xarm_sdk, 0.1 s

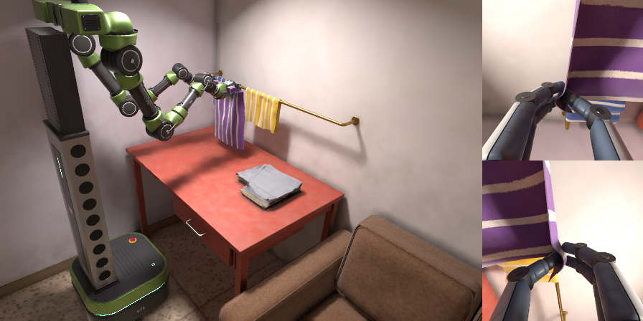R 751 -151 1226, 100 -4 -1, 1 0 100, 0, tips 0 -5 141, 12 7 145, -12 7 144. L 760 78 1225, 100 -4 -2, -2 0 -100, 0, tips 0 3 146, 12 -4 147, -12 -4 147. Base. Camera -458 -1512 1747, 60 65 -47, 75 -66 4
right.set_servo_cartesian([750.5, -151.3, 1225.7, 90.8, 0.1, 87.7])
right.set_gripper_position(0)
right.move_thumb(0.0, -5.1, 141.4)
right.move_index(11.5, 7.1, 144.8)
right.move_middle(-11.5, 7.2, 144.4)
left.set_servo_cartesian([759.6, 78.2, 1225.3, -91.0, 0.0, -92.4])
left.set_gripper_position(0)
left.move_thumb(0.0, 3.4, 145.6)
left.move_index(11.5, -4.3, 146.9)
left.move_middle(-11.5, -4.3, 146.6)
base.move(0.0, 0.0, 0.0)

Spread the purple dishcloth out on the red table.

right.set_servo_cartesian([749.8, -152.3, 1221.7, 91.4, 0.1, 87.7])
right.move_thumb(0.0, 9.5, 133.1)
right.move_index(11.5, -6.5, 138.6)
right.move_middle(-11.5, -5.3, 138.7)
left.set_servo_cartesian([758.9, 78.2, 1222.3, -91.5, 0.0, -92.4])
left.move_thumb(0.0, -21.9, 129.7)
left.move_index(11.5, 16.1, 135.7)
left.move_middle(-11.5, 14.9, 136.2)
base.move(0.1, -0.2, 0.0)
